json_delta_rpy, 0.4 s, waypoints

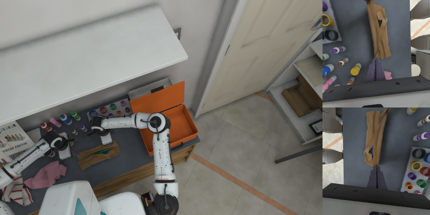R 467 -82 93, -6 0 -100, 100 -2 -6, 2. L 474 126 94, -5 -1 -100, -100 1 5, 3. Base. Camera 63 -234 1281, 38 -15 -91, -38 -93 -1

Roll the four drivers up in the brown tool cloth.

{"right": {"position": {"x": 30.6, "y": -1.0, "z": -7.5}, "rotation": {"roll": 0.0, "pitch": -0.1, "yaw": 0.0}, "grip": 0.02}, "left": {"position": {"x": 27.5, "y": -2.7, "z": -8.3}, "rotation": {"roll": 0.0, "pitch": -0.1, "yaw": -0.1}, "grip": 0.03}, "base": {"forward": -0.1, "left": 0.0, "turn_left": 0.0}}
